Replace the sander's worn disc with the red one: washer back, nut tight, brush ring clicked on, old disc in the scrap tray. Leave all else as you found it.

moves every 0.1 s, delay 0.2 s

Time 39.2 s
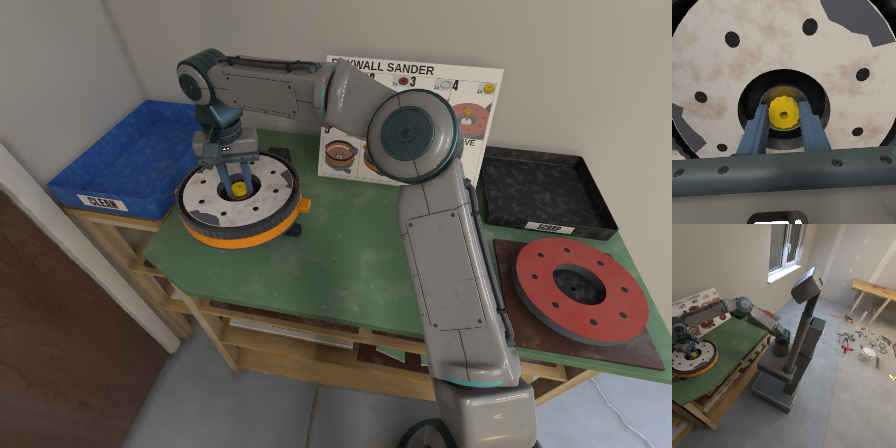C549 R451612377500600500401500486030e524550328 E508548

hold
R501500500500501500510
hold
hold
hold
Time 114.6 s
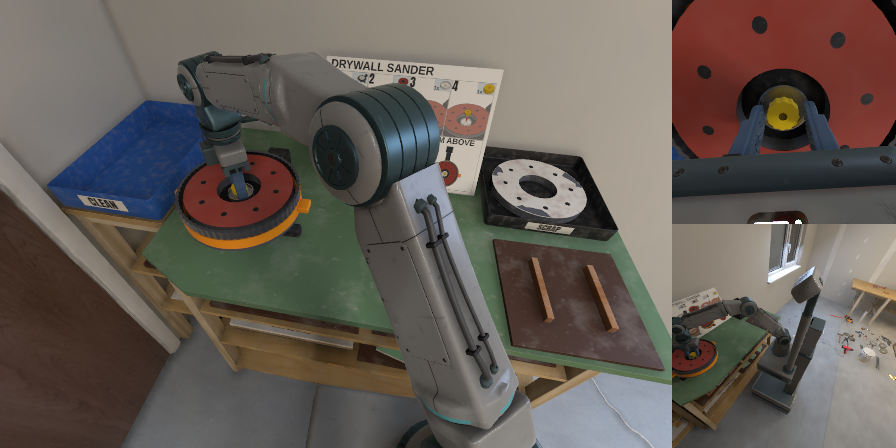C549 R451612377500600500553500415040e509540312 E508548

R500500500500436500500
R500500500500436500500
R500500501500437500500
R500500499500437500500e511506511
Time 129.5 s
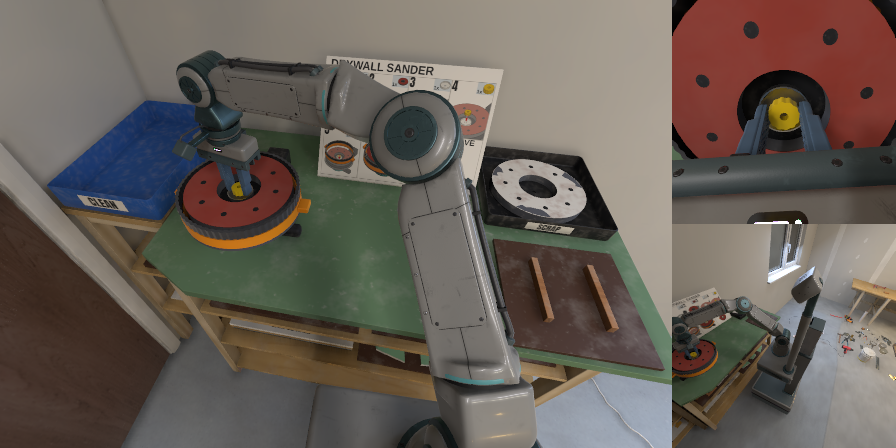C549 R451613377500600500414500552030e524551328 E508548

R501500500499564500500
R501500499499564499500
R501500499499564499500
R501500499499563499500e492494492
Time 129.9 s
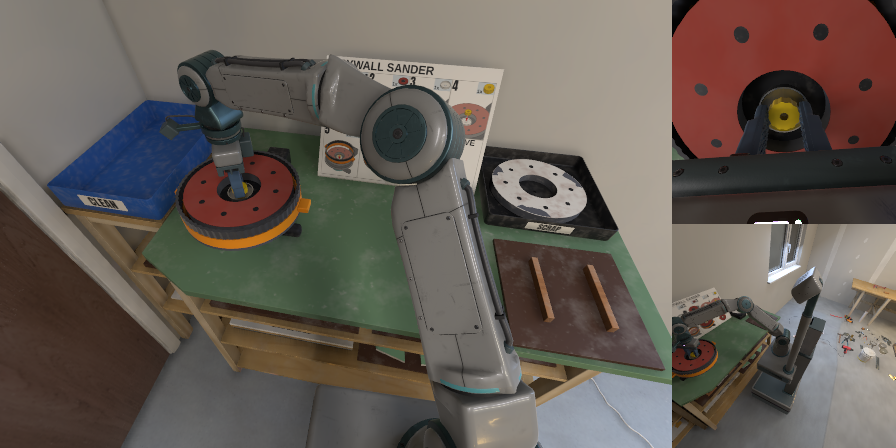C549 R451612377499600500487500599030e521547324 E508548

R501500499499563499500
R501500499499563500500
R501500499499564500500
R501500499499564500500
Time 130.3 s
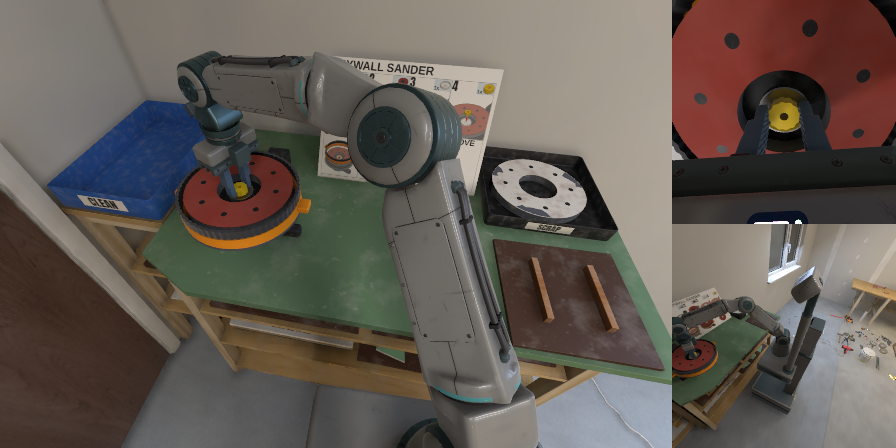C549 R451613377500600501569499572030e517544320 E508548

R501500498499564500500
R501500498499563500500
R500500499499563500500
R500500499499563500500e493498493
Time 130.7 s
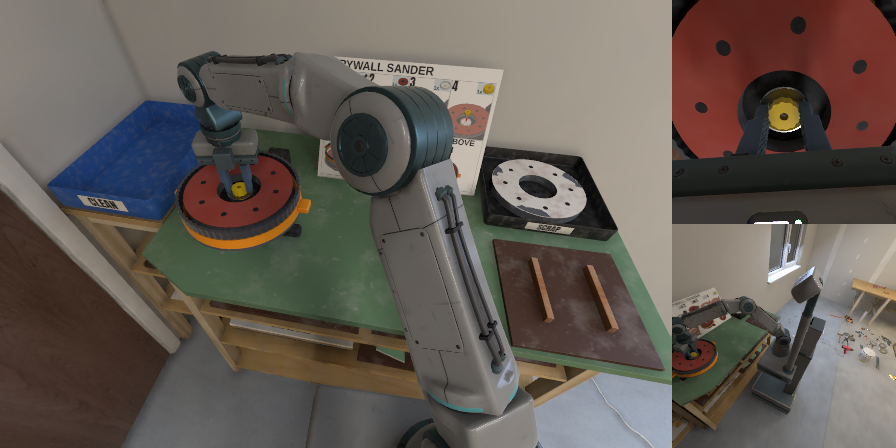C549 R451613377500600501600500490030e513542316 E508548

R500500499499563500500
R500500499500564500500
R500500499500564500500
R500500499500563500500
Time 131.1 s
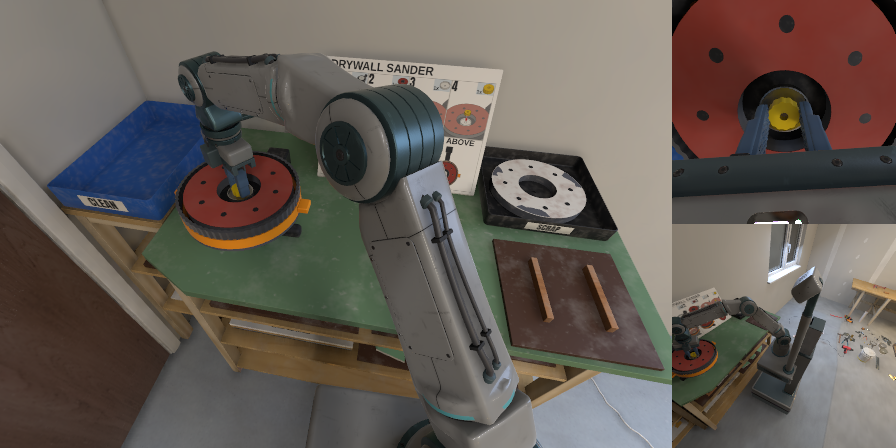C549 R451613377500600500555500416030e509540313 E508548

R500500500499563500500
R500500500499550500500
R500500500500526500500
R500499500500508500500
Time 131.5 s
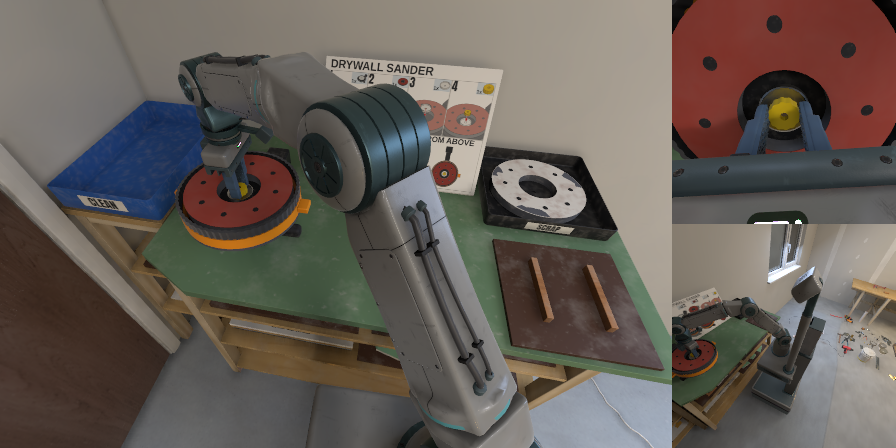C549 R451613377500600500469500405030e505539309 E508548

hold
hold
R500499500500500500510
hold
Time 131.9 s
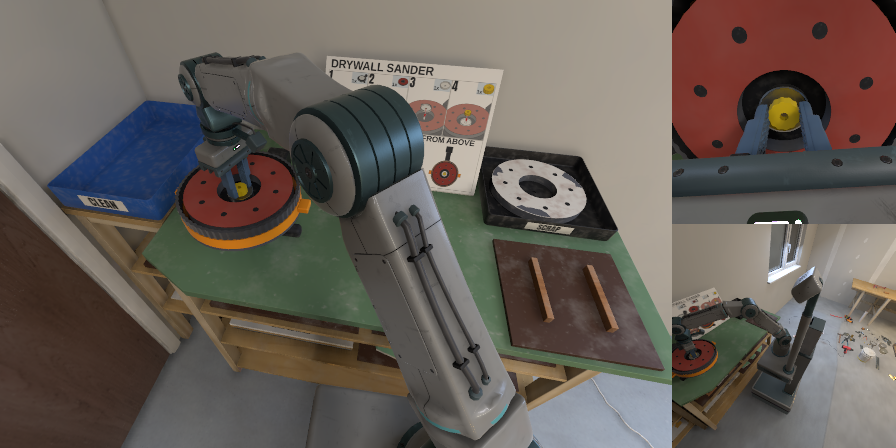C549 R451613377500600500447500415030e504539308 E508548

R500500500
hold
R500500500500486500500
R500500500500462500500e508502508
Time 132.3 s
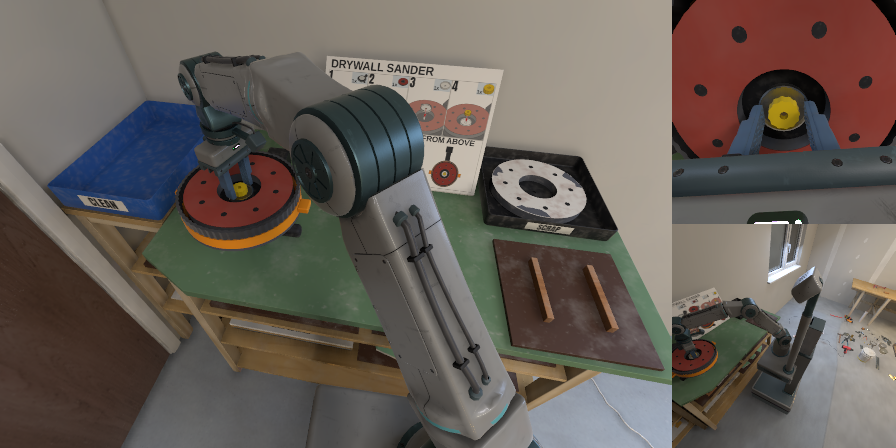C549 R451613377500600500447500415040e504539308 E508548

R501500500500444500500
R501500500500438500500
R500500500500437500500
R500500500500436500500
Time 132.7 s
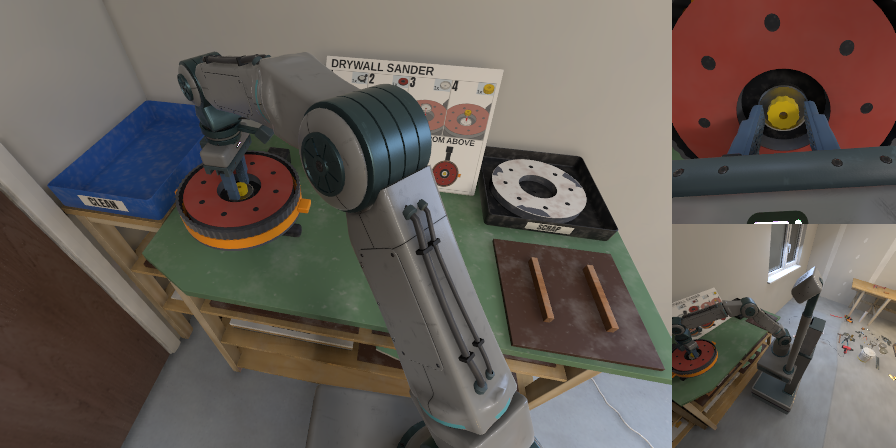C549 R451613377500600500489500401040e507540310 E508548

R500500500500436500500
R500499499500437500500
R500499499500437500500
R501500500500437500500e512505511
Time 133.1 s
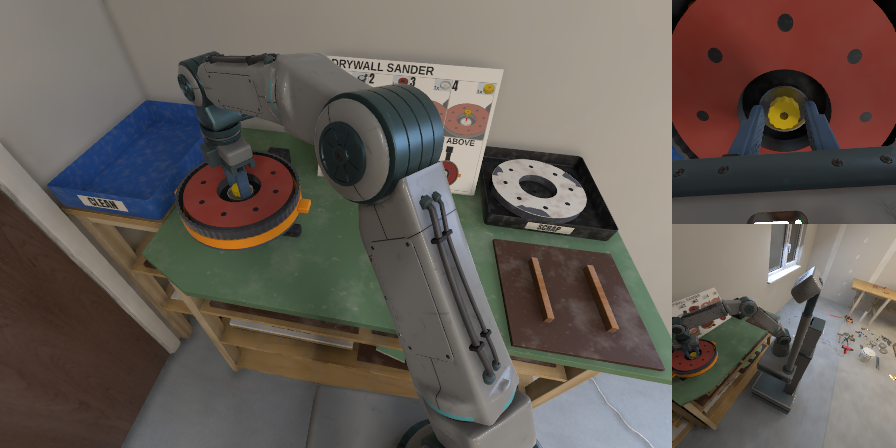C549 R451613377500600500571500430040e510541313 E508548

R501500500500436500500
R500500500500436500500
R500499500500437500500
R500500500500437500500
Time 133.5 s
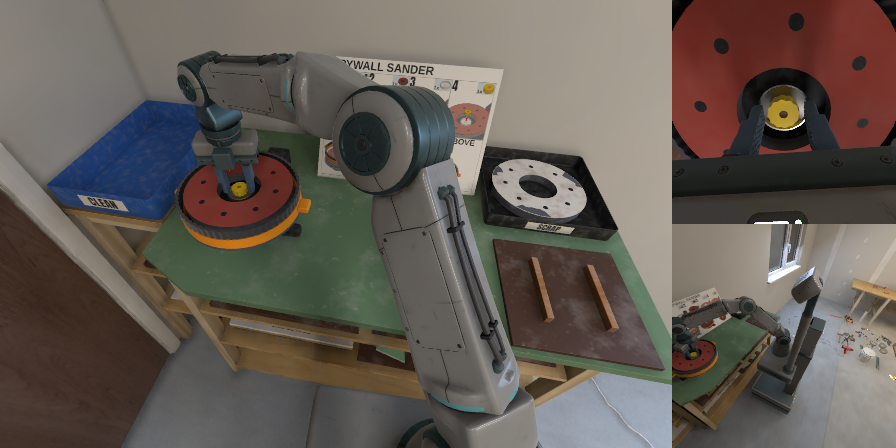C549 R451612377500600500599500512040e515542317 E508548

R500500500500437500500
R500500500500436500500e511508512
R500500499500436500500
R501500500500437500500
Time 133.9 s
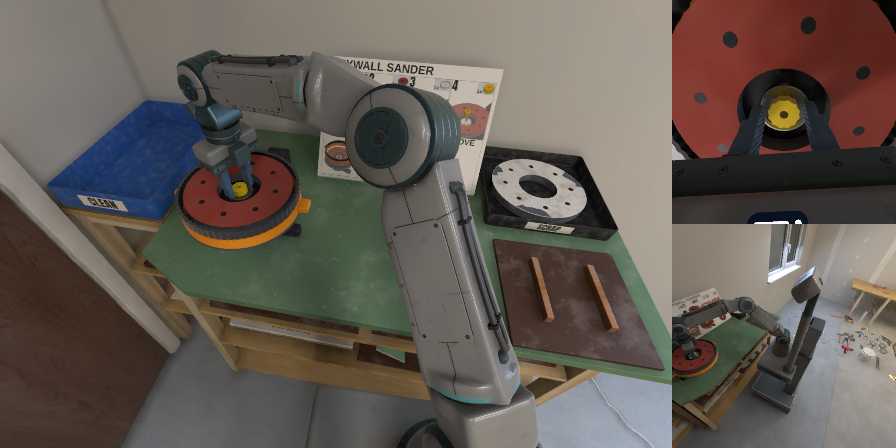C549 R451612377500600500553500585040e518544321 E508548

R500500500500437500500
R500500500500437500500
R500500500500437501500
R500500499500436501500e509511512
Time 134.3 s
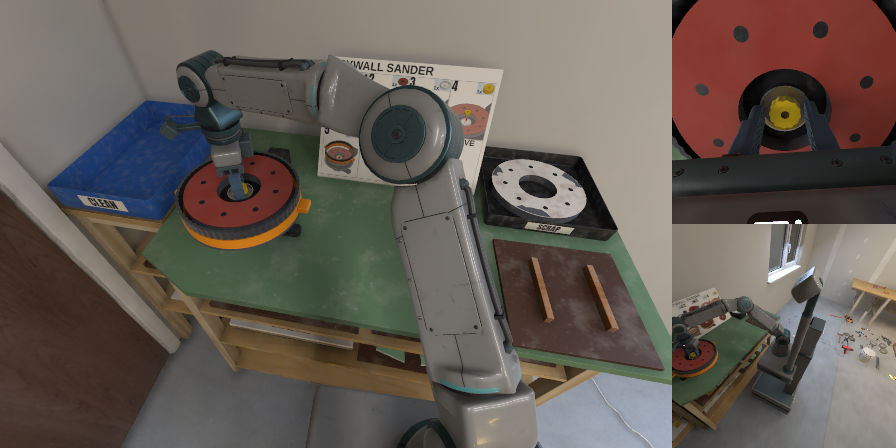C549 R451612377500600500466500594040e522548325 E508548

R500500500501436500500
R500500501501437500500
R500500500500450500480
R500499500500474500500
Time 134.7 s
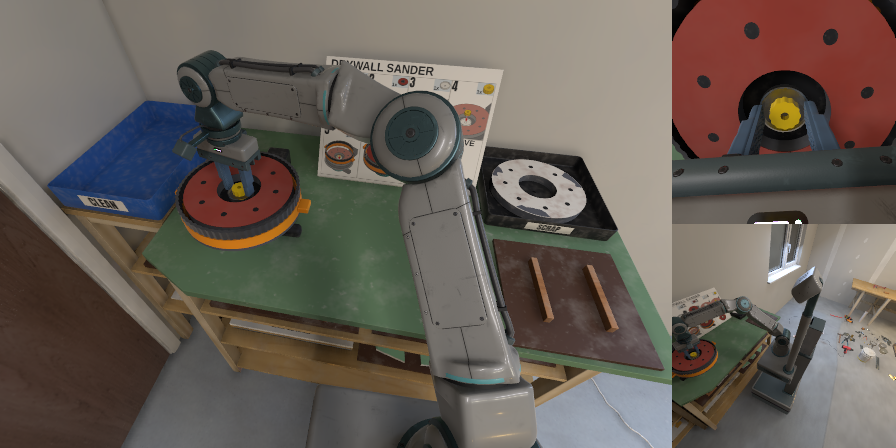C549 R451613377500600500405500532040e525552330 E508548

R500500500
hold
R500500500500514500500
R500500500500537500500e498496496
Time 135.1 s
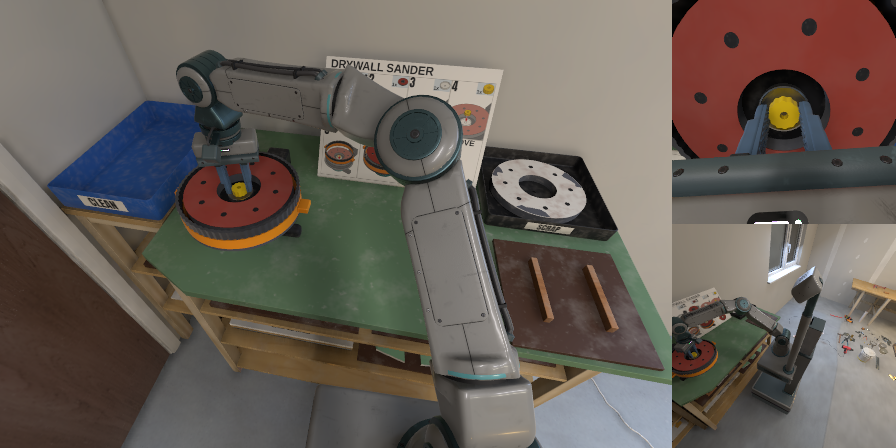C549 R451613377500600500401500487030e526554331 E508548

R500500500500556500500
R500500500500563500500
R501500500500563500500
R501500500500563500500
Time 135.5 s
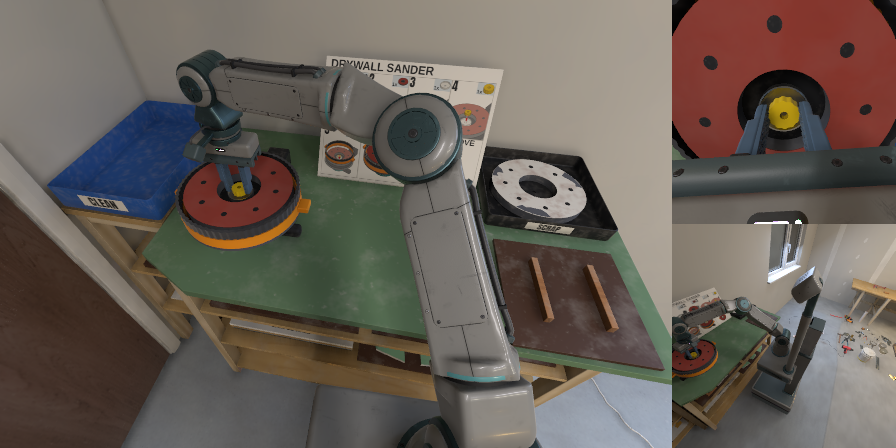C549 R451612377500600500405500531030e525552330 E508548

R501500500499564500500e494491491
R501500499499564500500
R501500499499563500500
R501500499499563499500
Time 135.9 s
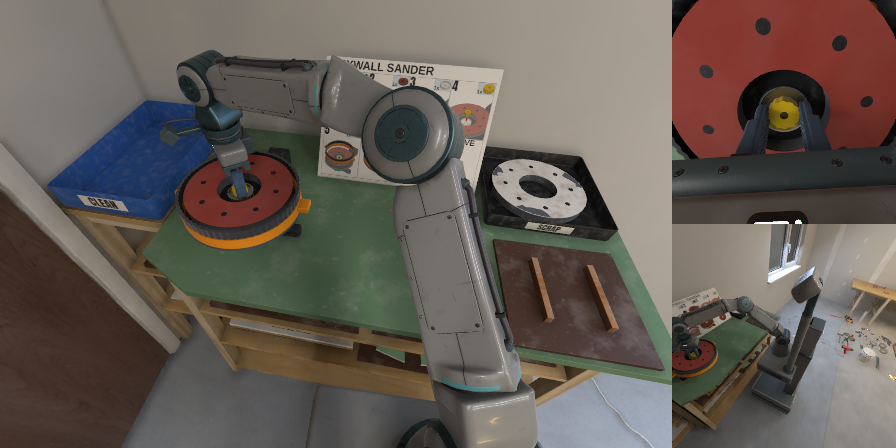C549 R451613377500600500465500594030e522548325 E508548

R501500499499564499500
R501500499499564499500e492495491
R501500499499564500500
R501500499499563500500
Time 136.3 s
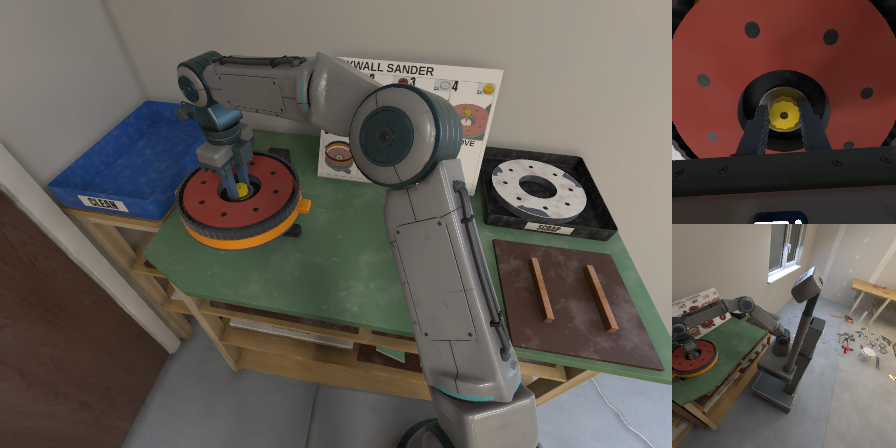C549 R451613377500600501552500586030e518544321 E508548

R501500499499563500500
R501500499499563500500
R501500499499557500500
R501500499499545500500
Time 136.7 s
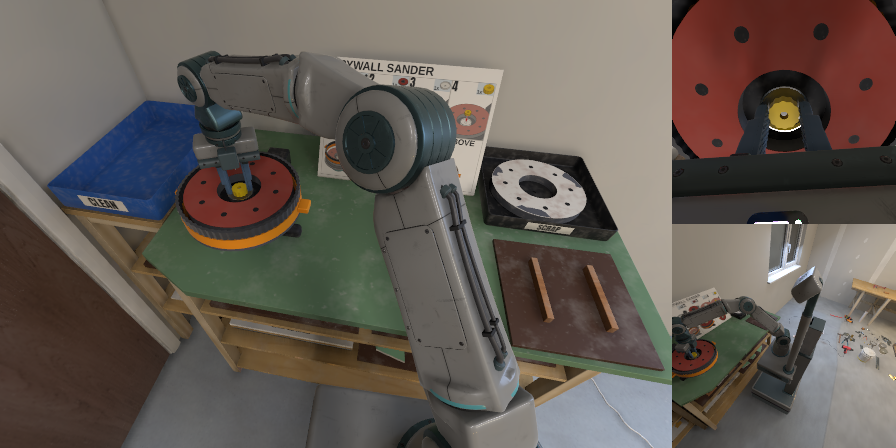C549 R451613377500600501599500513030e514542317 E508548

R500500499500536500500
R500500499500532500500
R500500499500532500500
R500500499500532500500e498499498
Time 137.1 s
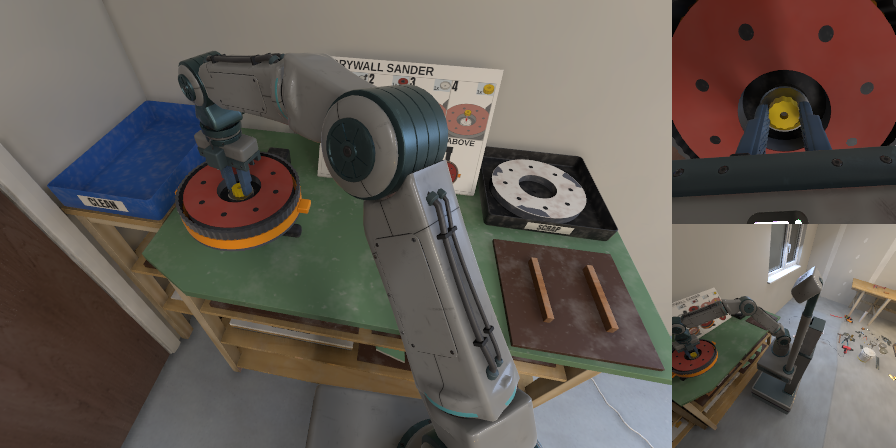C549 R451613377500600500585500448030e511541314 E508548

R500500499500527500500
R500500499500520500500
R500500500500498500500
R500500500500492500500
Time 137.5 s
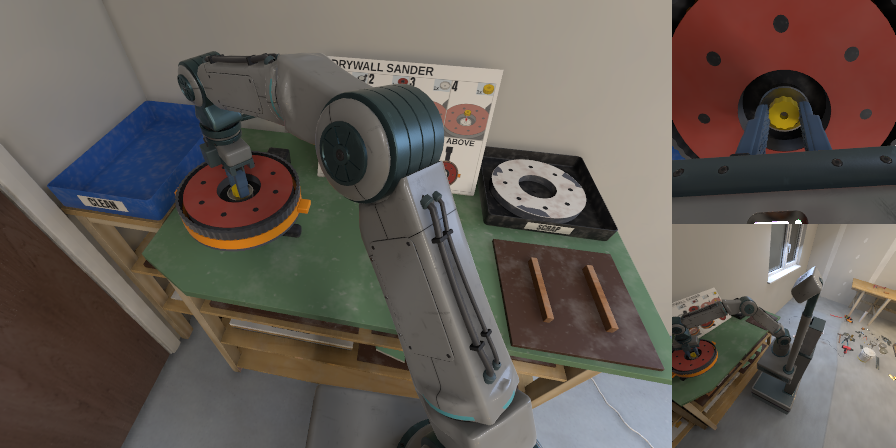C549 R451613377500600500557500418030e510540313 E508548

hold
hold
hold
R501500500500499500516
hold
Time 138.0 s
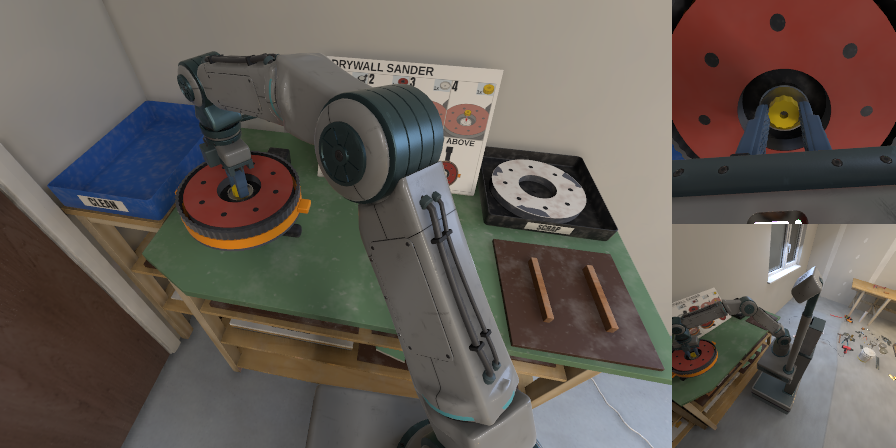C549 R451613377500600500557500418030e510540313 E508548

hold
hold
R500499500
R500495500
R500490500
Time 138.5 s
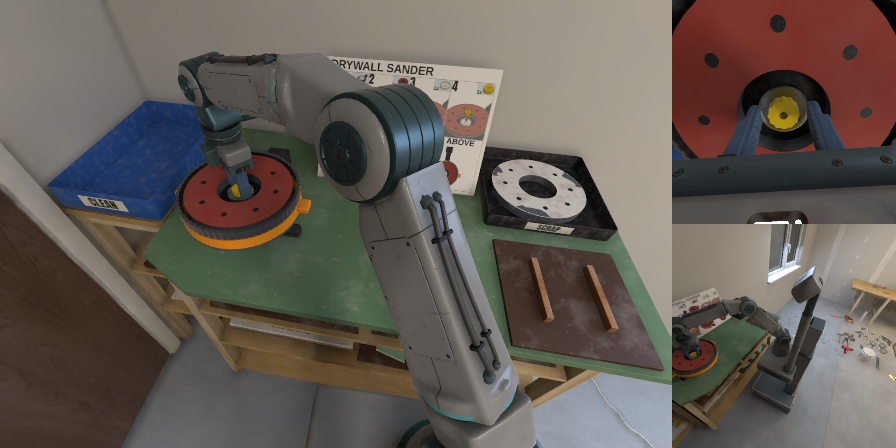C549 R451613377500600500558500418046e510540313 E508548

R500481499
R500472499500500500508
R502465497
R504462495500500500511
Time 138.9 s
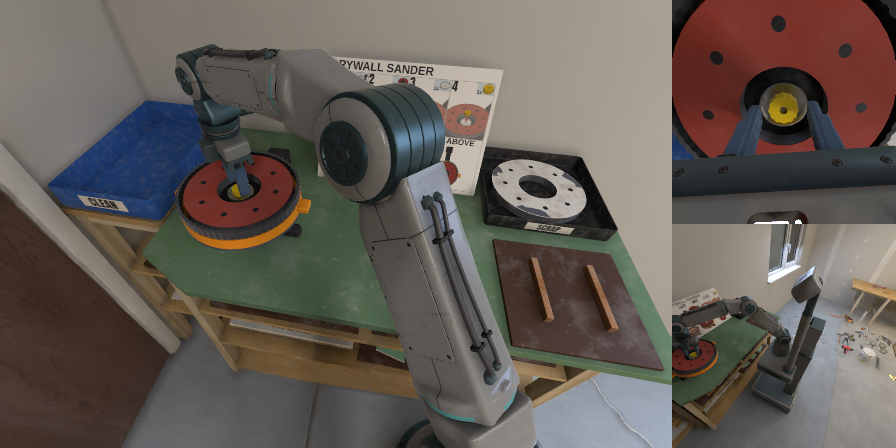C549 R451609377500600500558500418046e510540312 E508548

R507461491
R508462489500500500505
R507471490
R505481494
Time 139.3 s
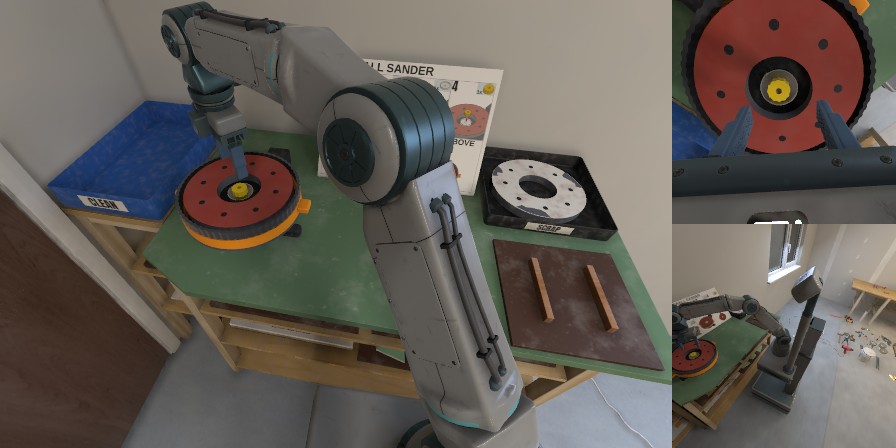C549 R452594375500600500558500418066e511537309 E508548

R503491497
R501496499
hold
hold
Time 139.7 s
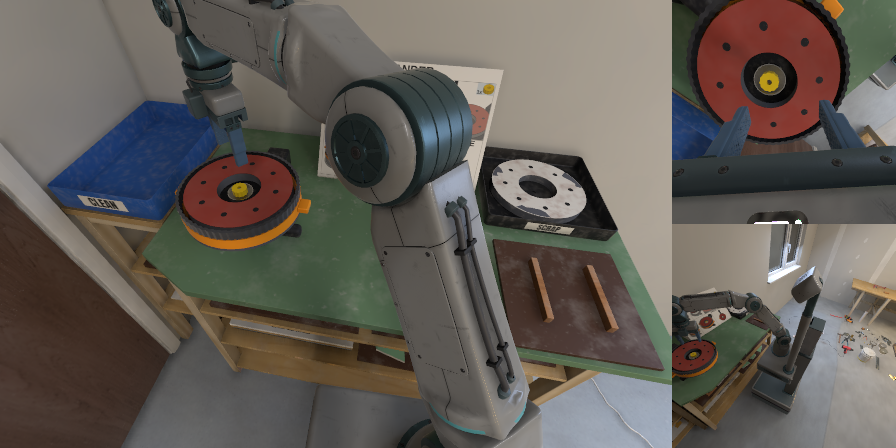C549 R454585372500600500558500418071e512534306 E508548

hold
hold
hold
hold
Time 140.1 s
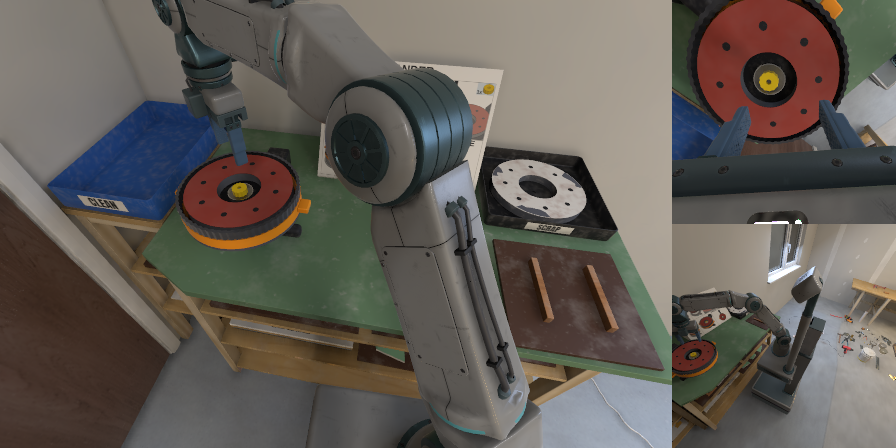C549 R454585372500600500558500418071e512534306 E508548

hold
hold
hold
hold
